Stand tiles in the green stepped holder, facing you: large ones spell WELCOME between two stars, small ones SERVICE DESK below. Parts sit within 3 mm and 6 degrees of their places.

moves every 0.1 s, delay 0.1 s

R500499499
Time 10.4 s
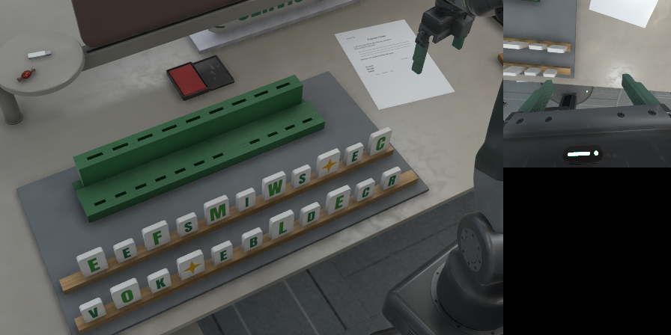C552 R596737510500600500579500561110e598632429

B500504498
B501515492
B503530483
B504543475
B505553470
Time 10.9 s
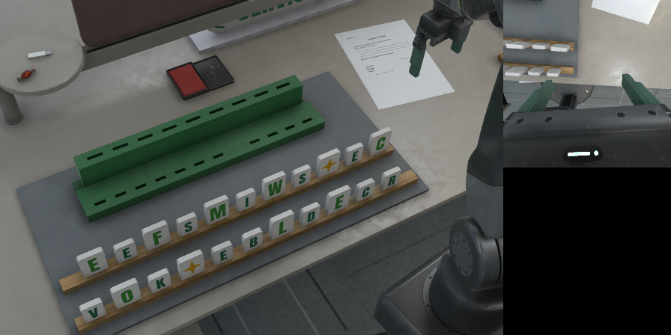C552 R593737504500600500582500557110e590632424

B505559467
B506560466
B506557467
B505550470
B504541476
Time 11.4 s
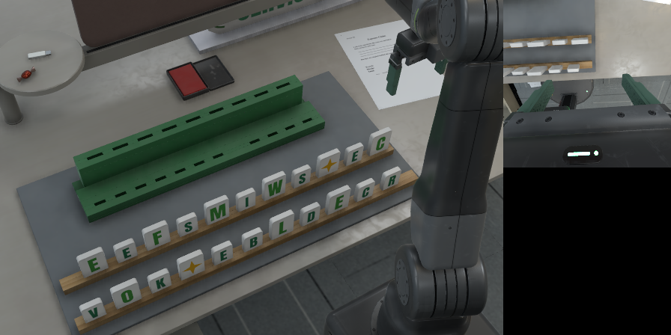C552 R580737490500600500588500547110e569632411

B503528484
B501513493
hold
hold
hold
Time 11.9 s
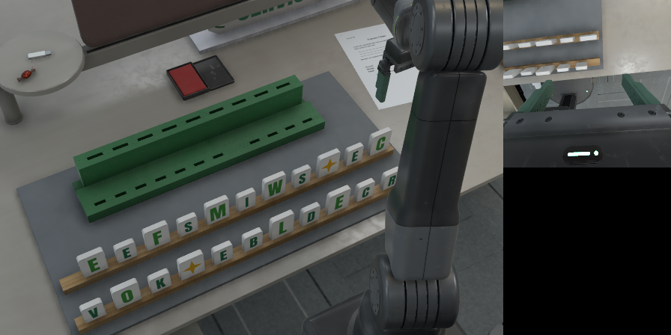C552 R578737488500600500590500545110e563632408

hold
hold
hold
hold
R486500494501500501460
R471501488503499501460
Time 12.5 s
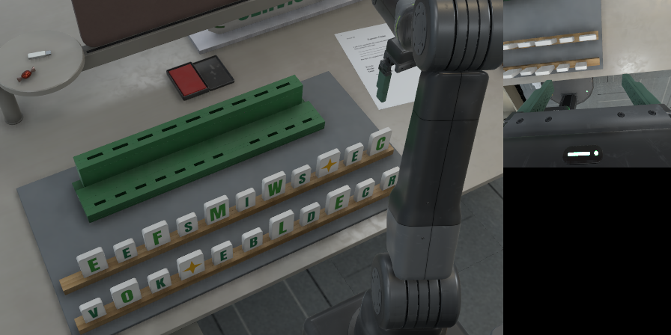C552 R577737487500600500590500545110e563632407

R459502481504499502460
R453503476505499503500
R451503472505499503460
R453503469505499503460
R455503467505498504500
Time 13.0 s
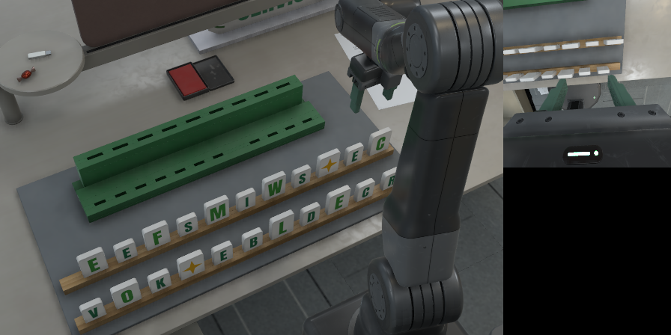C552 R554738476496600508589500546047e559629393

R456503466505498504500
R458502463505499503500
R460502461505499503500
R462503459505499504500
R463503458505498504500
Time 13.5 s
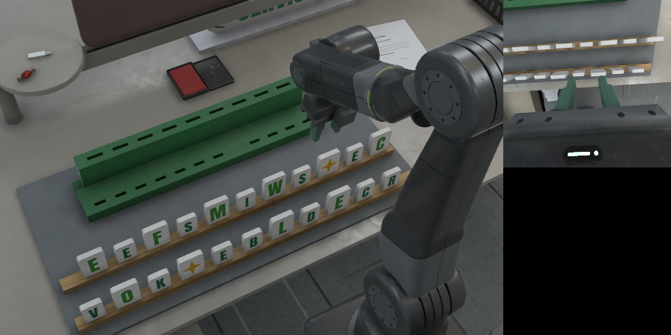C552 R532740457491598518588500548036e564627376

R465503457505498504500
R467502455505499504500
R469502454505499503500
R471502455504499503500
R478502464503499503500
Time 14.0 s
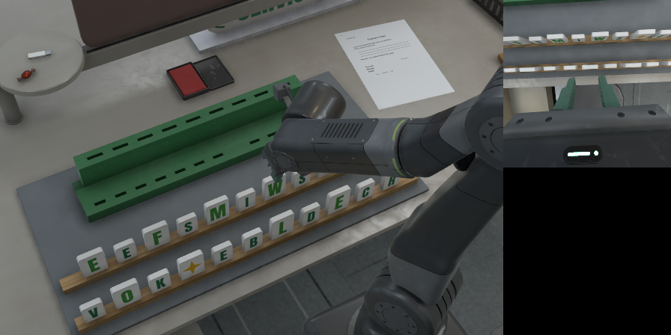C552 R514742434485595527586499550036e576628370

R486502475502499503500
R493501488
hold
R499500500
hold
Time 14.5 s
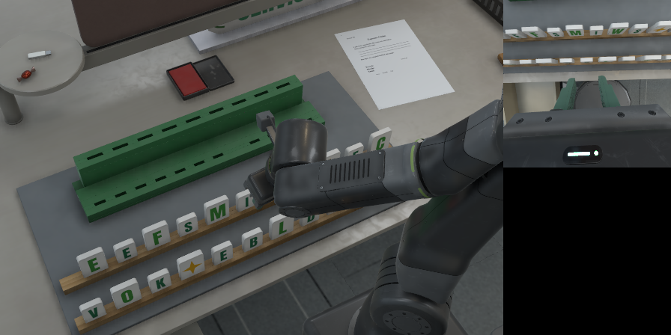C552 R508742425482594530586500551036e579629371

R498500501500499500500
R487503507500495499500
R476506512500491497500
R474508514499487496500
R478508512499483496500
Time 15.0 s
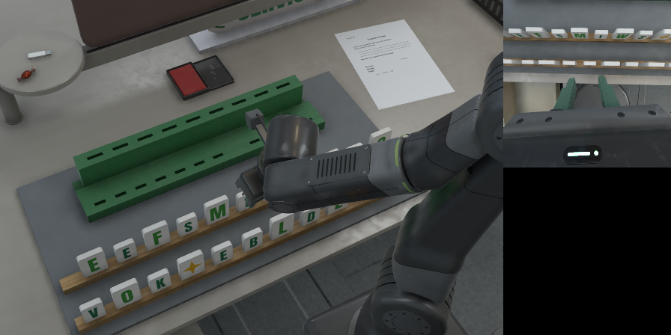C552 R502744428482594528581498559036e568627375

R481507510499482496500
R481508509499482496500
R481509509499482496500
R482509509499482495500
R482510509498482495500
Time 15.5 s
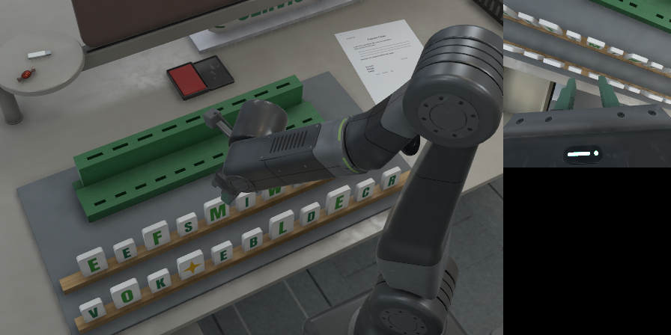C552 R491748433482596519557494582036e552628381

R483511509498482496500
R484512509499482496500
R484513508499481496500
R485514507499481496500
R485514507499482496500
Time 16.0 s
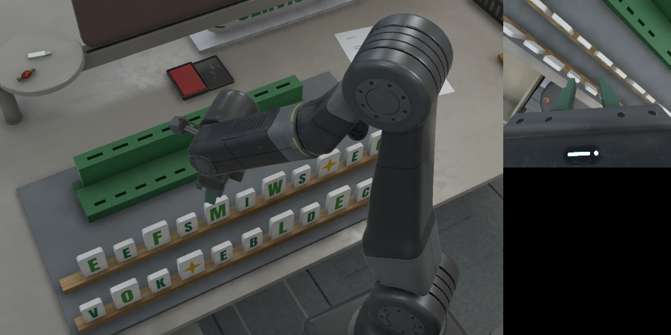C552 R482755438485598511526493596036e538632390

R486515507499482495500
R487516507499482495500
R489517507499482496500
R490518506499482496500
R491519505499482496500
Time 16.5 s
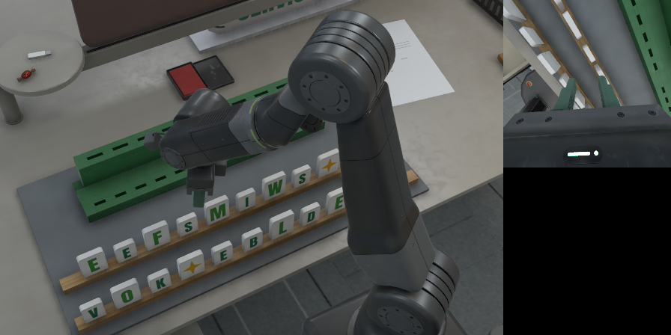C552 R475764442491599505492495600036e524637397

R491519504499482496500
R492520504499482496500
R494521504499483496500
R495521503499486497500
R496520502499490497500
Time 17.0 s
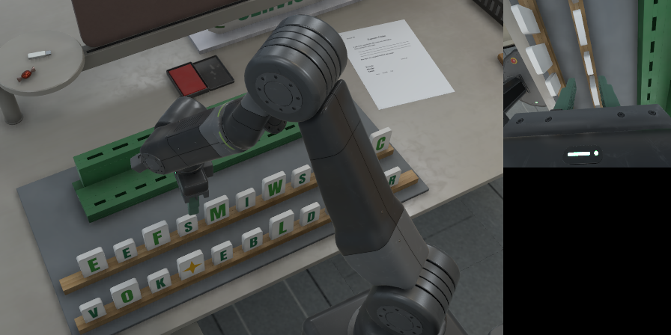C552 R470775444498600500460499592036e512645404

R498512501500495499500
R500504501500498500500
hold
hold
hold
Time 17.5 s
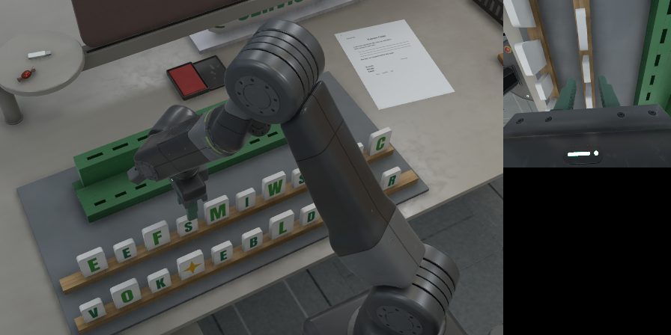C552 R469780445500600500454500589036e509647406

hold
R502498499
R503498499
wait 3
R497516498
R495532497
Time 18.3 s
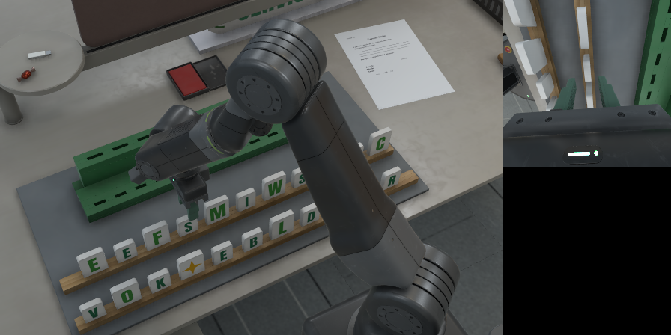C552 R469781445500600500454500589036e508648406

R496535498
R499526499
R501513499
R502504499
hold
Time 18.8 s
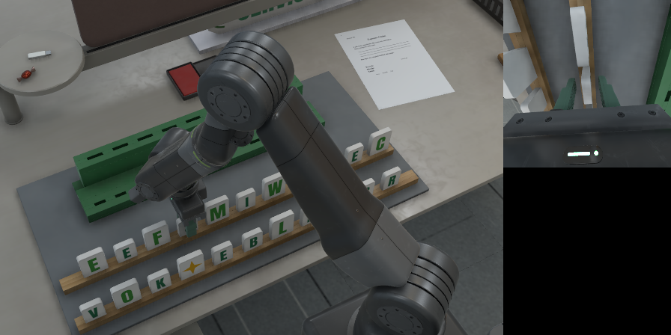C552 R468793444500600500454500589036e500655409

hold
R501499500500500500464
hold
hold
hold
hold
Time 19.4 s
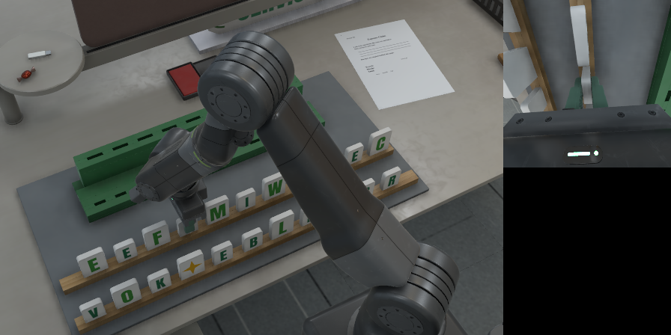C552 R468793444500600500454500589011e500655409

hold
R501496499
R501484500
R500470500
R497458501
R491453503
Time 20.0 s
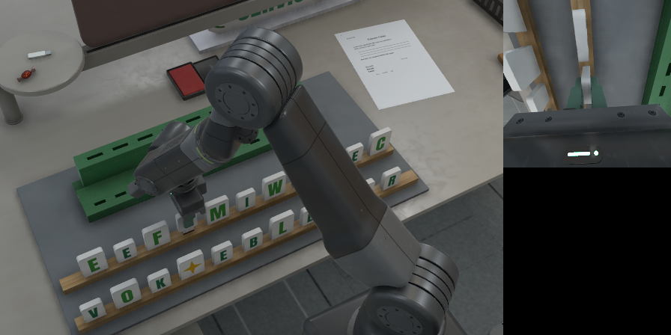C552 R467785444500600500454500589011e507649406

R480457507
R468467511
R459481515
R454493516
R452503517
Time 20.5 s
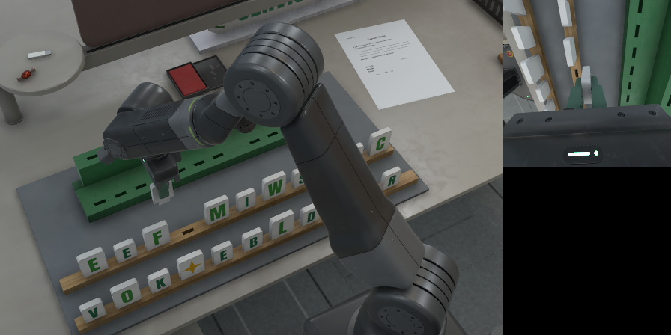C552 R452768450500600499454501589011e505650406

R452508517
R454513516501500501500
R455516515
R460522514
R466528512
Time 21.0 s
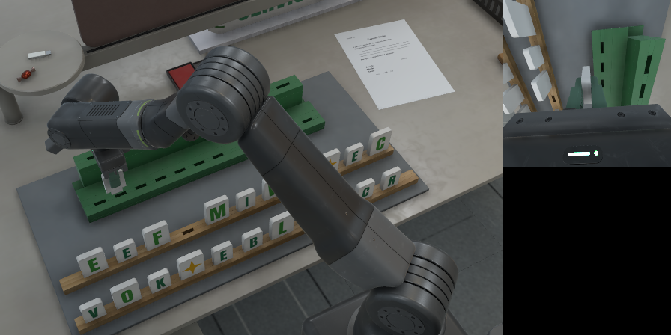C552 R427774459500600500454500589011e488668412

R481527507
R494521502
R501510500
R502503500
hold
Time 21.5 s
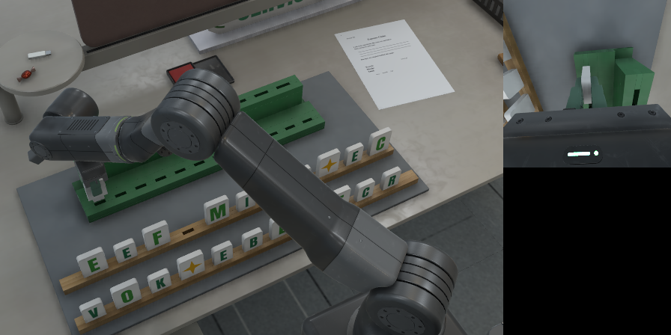C552 R419785461500600500454500589011e482676414

hold
R501499499
R501501499
R501504499
R502505500
R502505500
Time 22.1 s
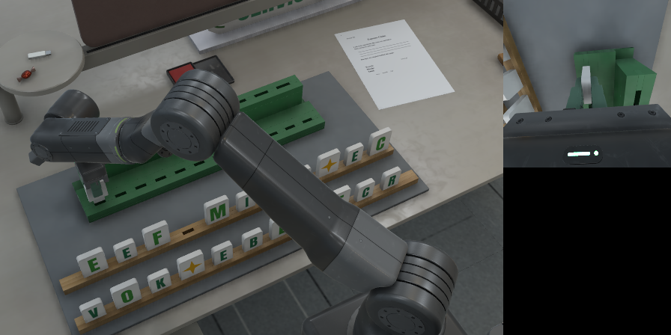C552 R419787461500600500454500589011e482677414

R501505500
R501505499
R501504499
R501504500
R501505500
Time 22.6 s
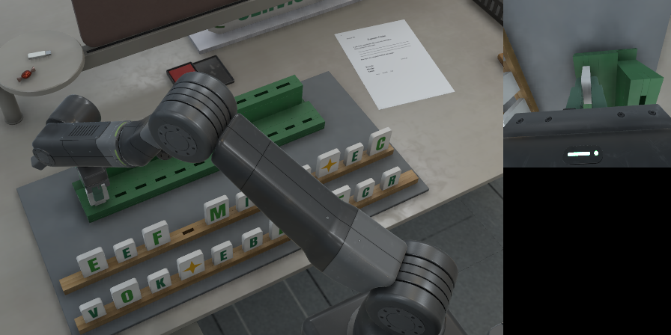C552 R419790461500600500454500589011e481679415

R501504500
R501502499
hold
hold
R502500500500500500525
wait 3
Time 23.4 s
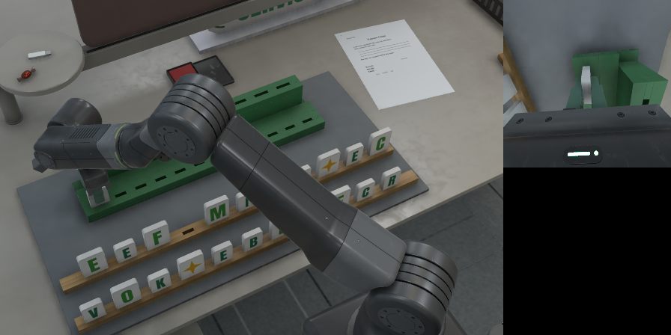C552 R420791461500600500454500589011e480680415

hold
hold
R501495499
R501483499
R502470498
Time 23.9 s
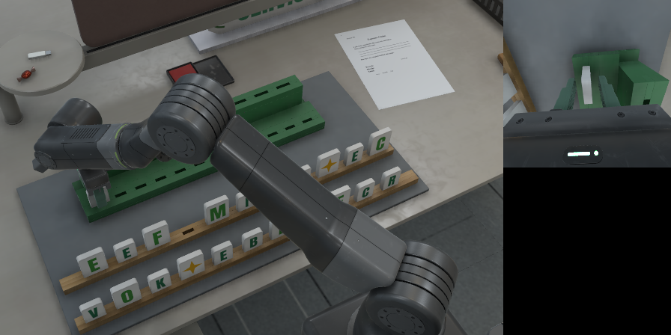C552 R420790461500600500454500589036e481678415

R506463491
R511466481
R517476471
R521487464
R522495461
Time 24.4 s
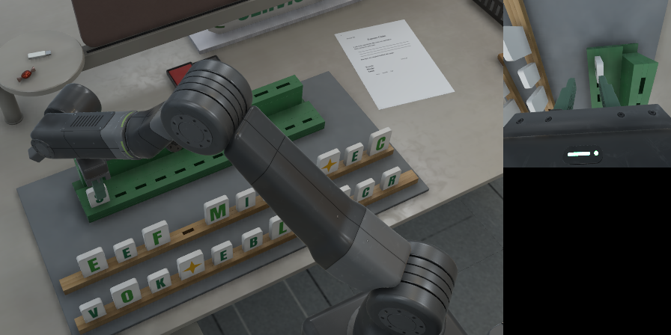C552 R425776452500600500454499589036e489664407

R522500461
R523503462
R522505463
R518509471
R512511480
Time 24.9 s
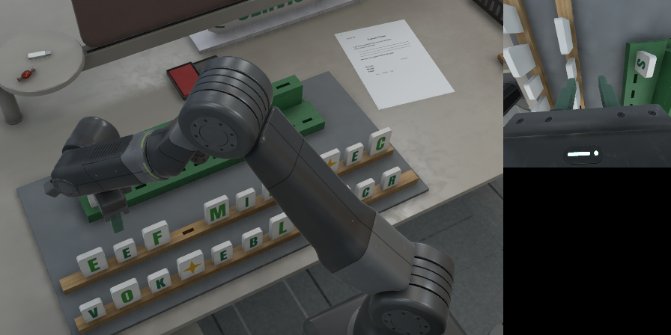C552 R436777432499600501454499589036e495655397

R506507490
hold
hold
hold
hold
R501516500
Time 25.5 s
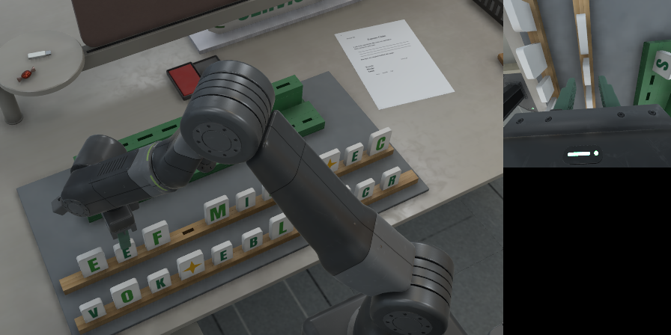C552 R438780429500600500454500589036e495655396

R501532500
R501534500
R501524500
R501512500
R501504499
